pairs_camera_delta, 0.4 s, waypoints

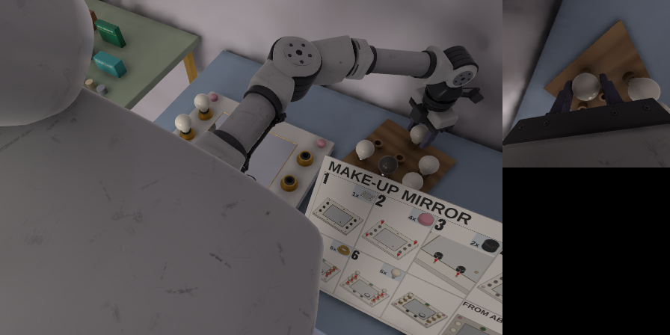R 432 -83 904, 7 55 83, 27 79 -54, 49. Base. Camera 787, -6 -55 -83

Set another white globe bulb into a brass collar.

position x=+0 y=-4 z=-6 grip=-9 | base forward=+0 left=+0 turn_left=+0.0
